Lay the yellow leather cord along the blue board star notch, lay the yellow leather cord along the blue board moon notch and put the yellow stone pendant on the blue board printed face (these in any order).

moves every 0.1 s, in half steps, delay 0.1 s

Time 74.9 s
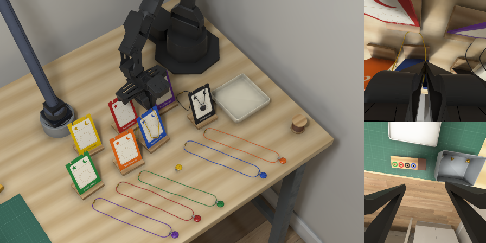C555 R390818356499600500571501570066 L474845502527593475577495563000

L498504503502500504500
L496508507506500506500
L495514509508500507500
L495518509509500508500
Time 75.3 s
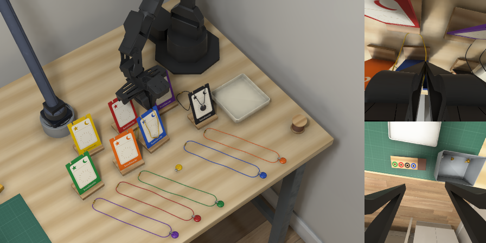C555 R390818356499600500571501570066 L473845503525594476577495563000

L494520506508498510500
L495520504508498510500
L498516503
L499512502504500505500
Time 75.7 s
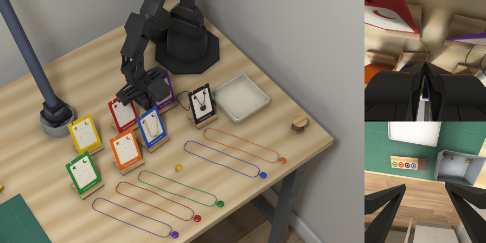C555 R390818356499600500571501570066 L472848504521596481577496563000

hold
hold
hold
L501502498500500500500
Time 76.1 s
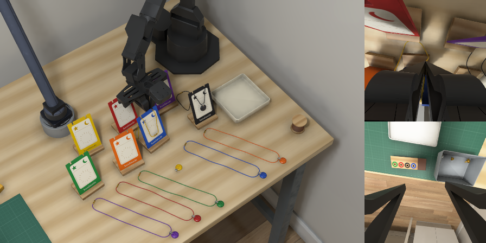C555 R390818356499600500571501570066 L472849505520596482577496563000

L501500498500500500515
hold
hold
hold
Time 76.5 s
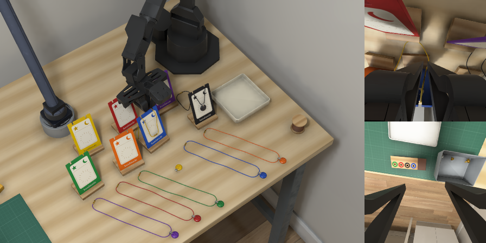C555 R390818356499600500571501570066 L472849505520596483577495563015

L501496498
L498480492496500502500
L494462487491500507500
L494446487493498508500
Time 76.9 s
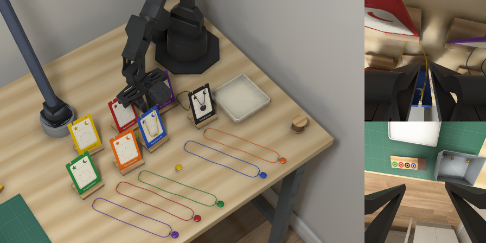C555 R390818356499600500571501570066 L472849505520597483578495563015

L492430490
L491412492496492507500
L493402491499486506500
L497402486504476505500
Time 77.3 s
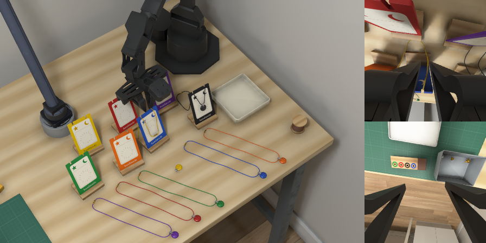C555 R390818356499600500571501570066 L471843504519597484576496565015

L501410482508470502500
L507422476511464502500
L512442472515460502500
L518462466518458501500
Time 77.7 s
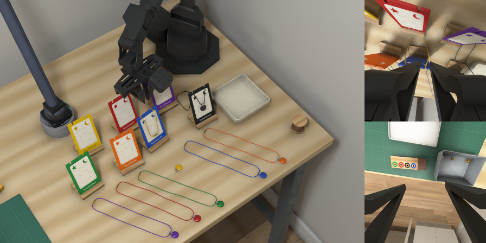C555 R390818356499600500571501570066 L472831502520598492566493575015

L523474462520456502500
L525482459519454504500
L523484458519454504500
L524488456519454504500
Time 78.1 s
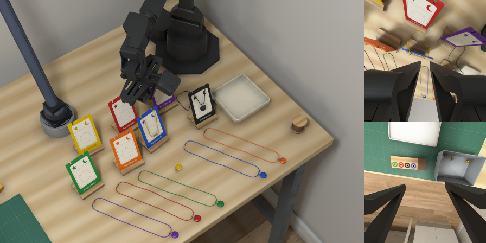C555 R390818356499600500571501570066 L475827497519598508547484587015

L523490458519454504500
L525498459519454504500
L524504461519454504500
L525514462519454504500
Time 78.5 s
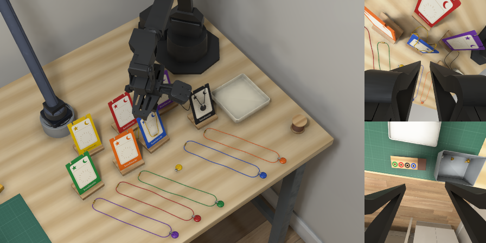C555 R390818356499600500571501570066 L478827492514596522525475594015

L524522463519454504500
L523528462519454504500
L523532462520454502500
L523532462519454504500
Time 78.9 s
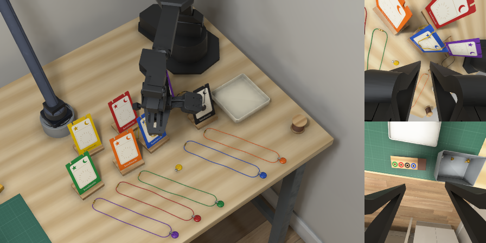C555 R390818356499600500571501570066 L481831486506593535502465594015

L523532462519456504500
L521530466519458504500
L520526470516462505500
L515520479512470503500
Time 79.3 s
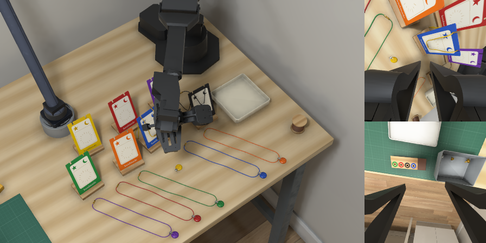C555 R390818356499600500571501570066 L485838481495589546481454587015

L512510484506480501500
L506502490502488501500
hold
L501492494
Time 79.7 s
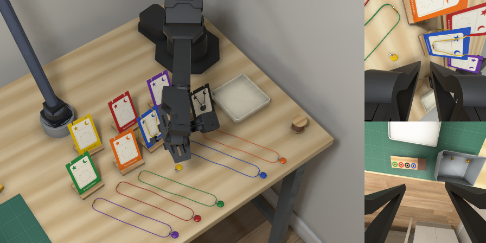C555 R390818356499600500571501570066 L486841479489586549472450582015

hold
hold
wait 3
L501482494494496499500
L501476491490494494500
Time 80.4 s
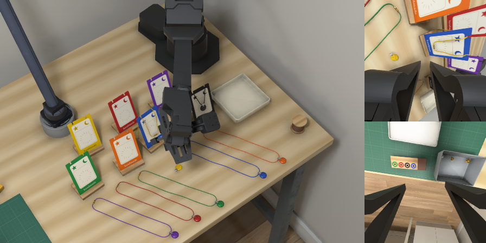C555 R390818356499600500571501570066 L486841479489586549472450582015

L503478488487488487500
L504482481482482480500
L504484477480476474500
L507486474479472469500
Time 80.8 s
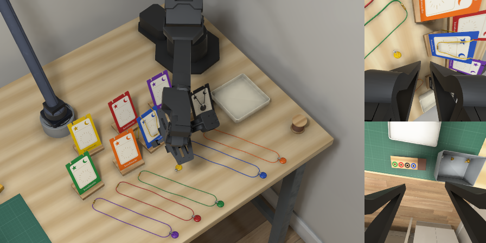C555 R390818356499600500571501570066 L487842477493589545460456581015

L507494469479470464500
L506504466480468463500
L505508464479468464500
L504510465481468465500
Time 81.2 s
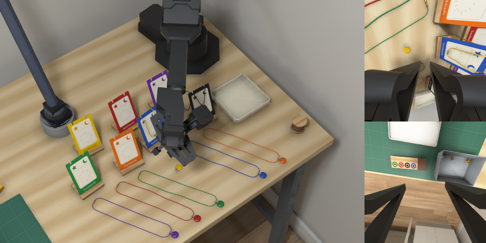C555 R390818356499600500571501570066 L489844474504592538439472574015

L504512465481470465500
L507512469484470465500
L508516475486472466500
L509524482486474468500
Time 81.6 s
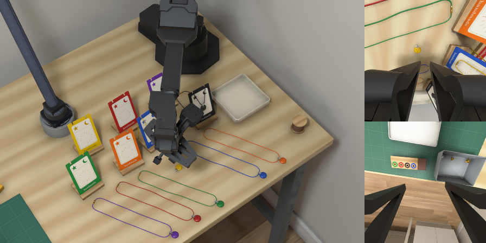C555 R390818356499600500571501570066 L490848470515593533424490564015

L508530486489480475500
L508534491491486480500
L508534498495492490500
L506526501
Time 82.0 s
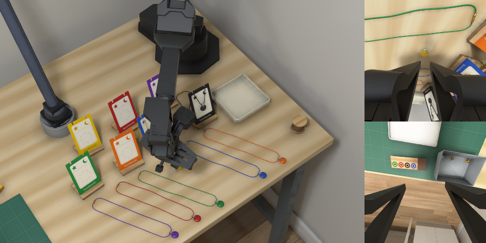C555 R390818356499600500571501570066 L491853468523592531417502556015

L505516503
L503506502498498499500
hold
hold
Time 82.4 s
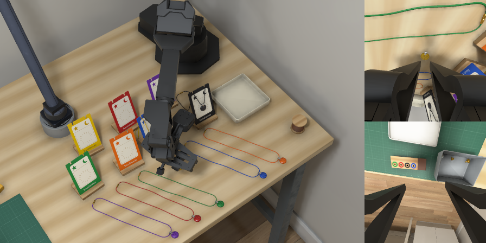C555 R390818356499600500571501570066 L492856469523592530417502556015

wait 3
L502506497498506499500
L500518496500510500500
L499530495500516500500
L497538493499516497500
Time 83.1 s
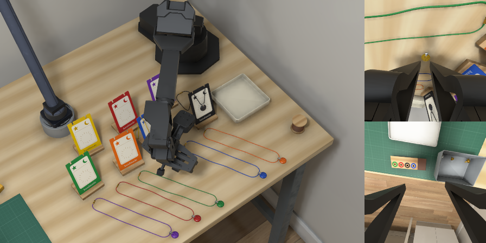C555 R390818356499600500571501570066 L492859468524592530420502559015

L496536495
L496530495
L497522498498502499500
L497514498
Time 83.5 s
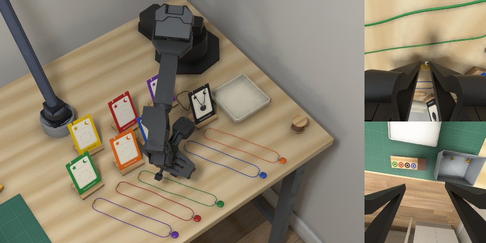C555 R390818356499600500571501570066 L491864468526592529422503562015

L498508499
hold
L498502499498500499485
hold
hold
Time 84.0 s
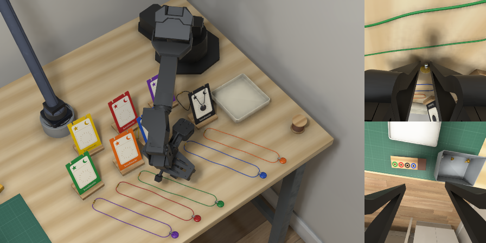C555 R390818356499600500571501570066 L491864468527592529422503562011

hold
hold
hold
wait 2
L503474490493500500500
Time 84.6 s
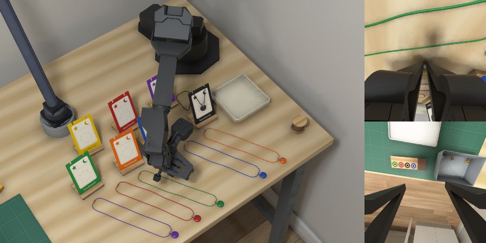C555 R390818356499600500571501570066 L491864468527592529422503562004

L502448489492502502500
L501434494492506505500
L500424500492510509500
L497418498487518513500
L496422500484524519500
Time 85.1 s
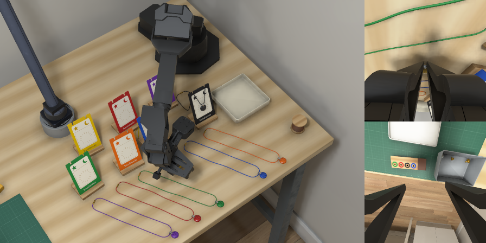C555 R390818356499600500571501570066 L491861469525592529425500566004

L495434501484532523500
L496442502482538526500
L495448504481540528500
L497450505481540528500
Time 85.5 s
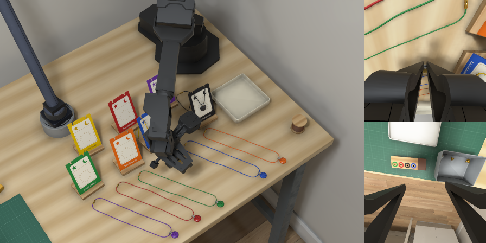C555 R390818356499600500571501570066 L490857471518596522440493580004

L494452506481540528500
L493454508481542528500
L493454508481542528500
L495452509483542529500
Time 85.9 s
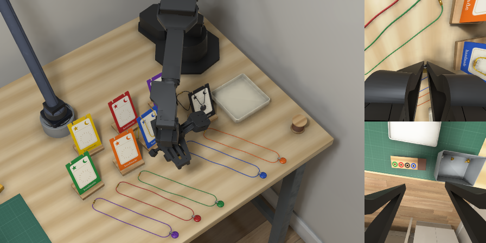C555 R390818356499600500571501570066 L488855473507599514461490592004

L495452509483540529500
L497452510483540529500
L495454509481540528500
L495454509482540526500
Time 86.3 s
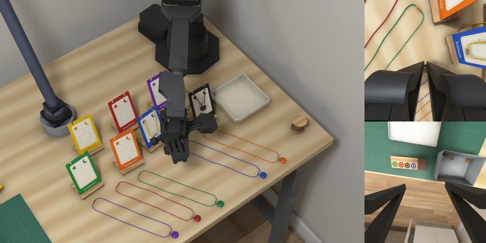C555 R390818356499600500571501570066 L488853475495599510485489598004

L495456509482540526500
L494456510484540527500
L493456512485540528500
L493458512489540531500
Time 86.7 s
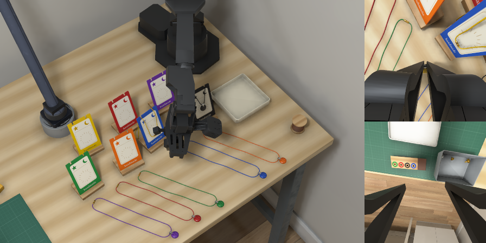C555 R390818356499600500571501570066 L486852478482598509510493599004

L491464511496538530500
L489472510503538530500
L488476509508536530500
L488484509512536531500
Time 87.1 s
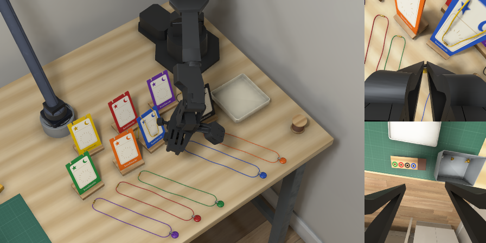C555 R390818356499600500571501570066 L485849480470594515532495595004

L487488511516536531500
L488488512516536531500
L487486513516536531500
L487486513516538531500
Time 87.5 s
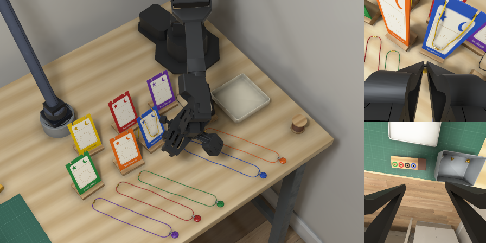C555 R390818356499600500571501570066 L483848483460586532551493586004

L487484513516538531500
L487484513517538529500
L487484513516534528500
L488486512515530525500
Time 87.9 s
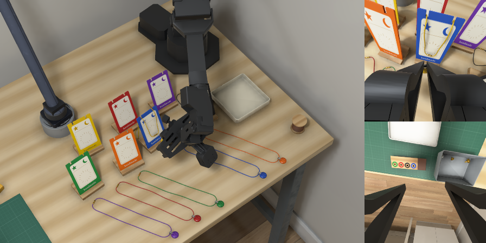C555 R390818356499600500571501570066 L481847486456575549568494573004

L489488510511524521500
L492488505507518516500
hold
L495490497
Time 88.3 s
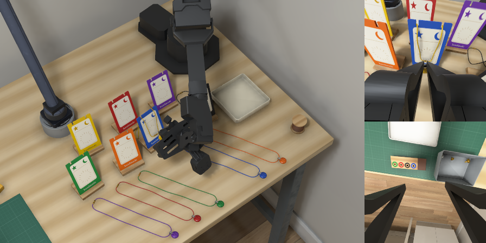C555 R390818356499600500571501570066 L480847488455568558576496565004

hold
hold
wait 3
L491476504496504502500
L484464511495504504500
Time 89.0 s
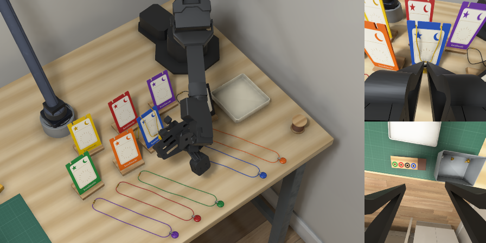C555 R390818356499600500571501570066 L480847488455567558577496564004

L476462521496504507500
L470462526
L471468525
L475478518493502503500
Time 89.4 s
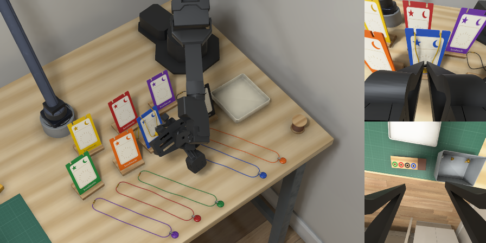C555 R390818356499600500571501570066 L477846492454565561578496563004

L483496513496502502500
L489506510499500502500
L492506505
hold
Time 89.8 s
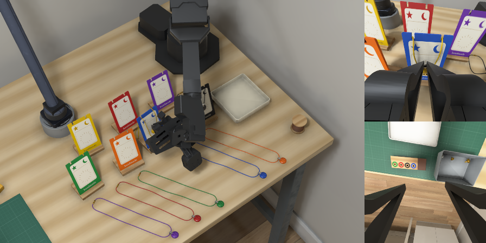C555 R390818356499600500571501570066 L475848494454564561578496563004

hold
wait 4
L495496501499502502500
L493498503501502503500
L492500502
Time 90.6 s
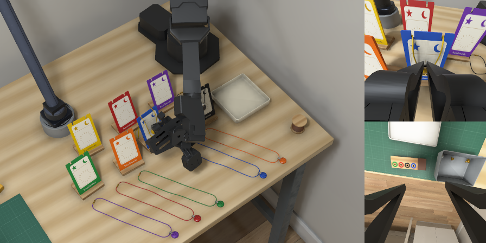C555 R390818356499600500571501570066 L475848494454564561578496562004

L491502504
hold
L493500503
L495500501500500500500
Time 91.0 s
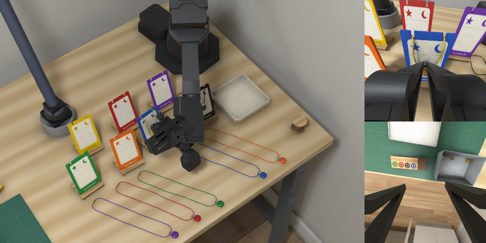C555 R390818356499600500571501570066 L475849494454564562578496562004

L496500500
hold
hold
hold
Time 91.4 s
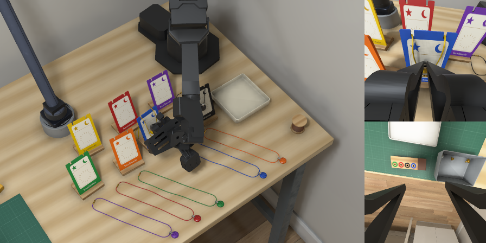C555 R390818356499600500571501570066 L475849494454563562578496562004

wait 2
L497498498
L499500497
hold
L500502496497498501500
L500502496
L500504496
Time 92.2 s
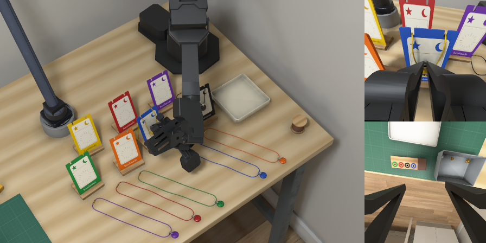C555 R390818356499600500571501570066 L475850494454564562578496562004

hold
L501502498
hold
hold
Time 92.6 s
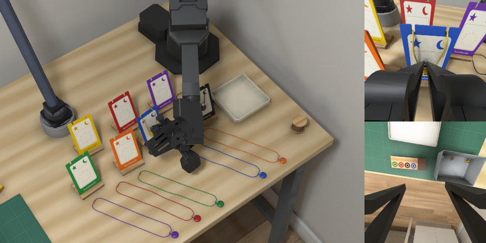C555 R390818356499600500571501570066 L475851494454564562578496562004

L501498498
hold
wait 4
L501498498499498502510
L501498498499498502509
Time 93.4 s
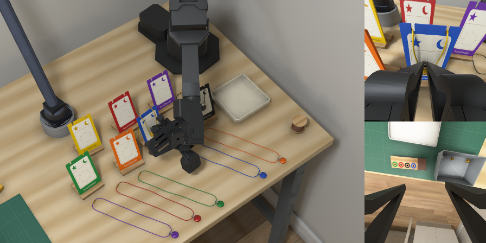C555 R390818356499600500571501570066 L475851494454564562578496563004

hold
hold
hold
hold
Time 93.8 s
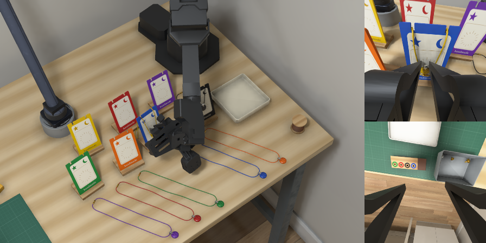C555 R390818356499600500571501570066 L475851494454564562578496563013

hold
hold
hold
hold
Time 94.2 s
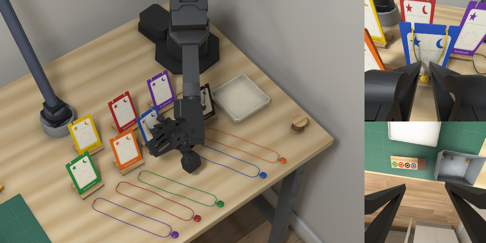C555 R390818356499600500571501570066 L475851494454564562578496563013

hold
hold
hold
hold
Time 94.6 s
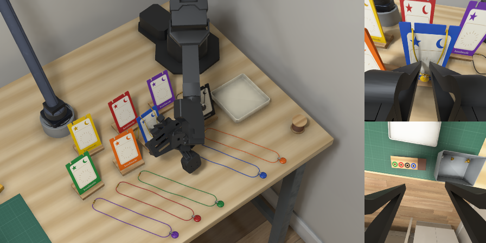C555 R390818356499600500571501570066 L475851494454564562578496563013

hold
hold
hold
L504490489497500501500
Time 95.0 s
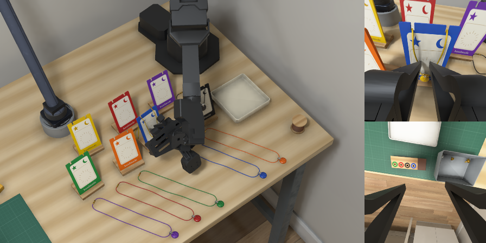C555 R390818356499600500571501570066 L475851494454564562578496563013

L510486480495502501500
L517494471
L522506467493500500500
L524526468
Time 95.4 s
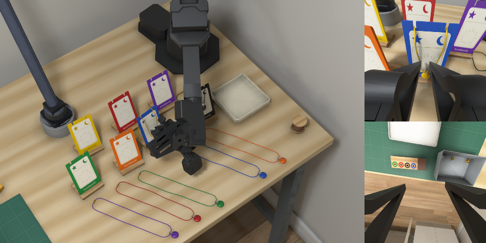C555 R390818356499600500571501570066 L476851491454564561578497562013

L522540471
L512542484497500501500
L504532498499500502500
L496506500495500501500
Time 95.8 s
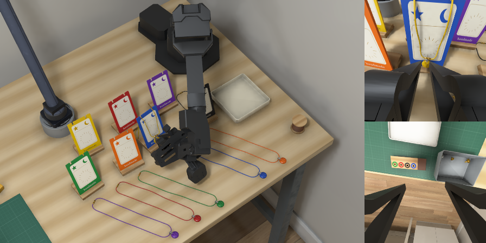C555 R390818356499600500571501570066 L479858489454564561578497562013

L493484500493500500500
L492476498
L493472496492500502500
hold
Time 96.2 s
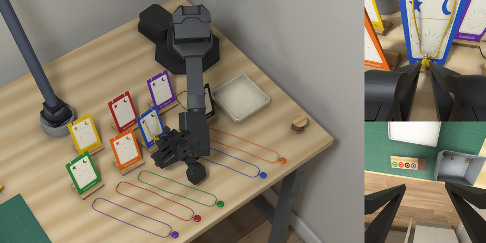C555 R390818356499600500571501570066 L478859490454564561578497562013

L496472495
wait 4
L497470493
L496470495
L497470498491500499500
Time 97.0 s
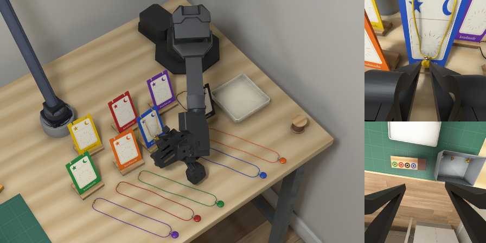C555 R390818356499600500571501570066 L478859490453564561578497563013

L496468500
L493468500491502499500
L493466500
L493466500
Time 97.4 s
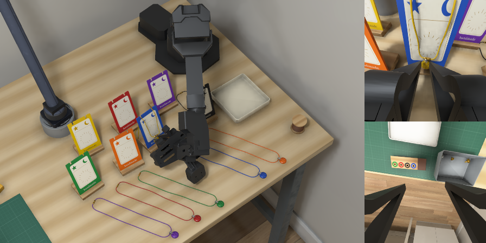C555 R390818356499600500571501570066 L478859491453564562578497562013

L493466500491502499500
L493466500
hold
hold
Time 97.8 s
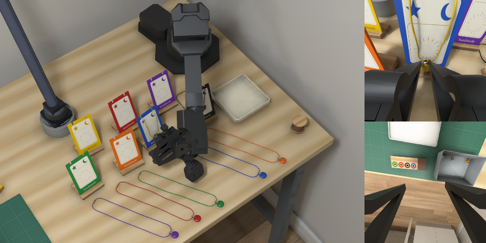C555 R390818356499600500571501570066 L477858492454563562579497562013

hold
L497470493
hold
hold
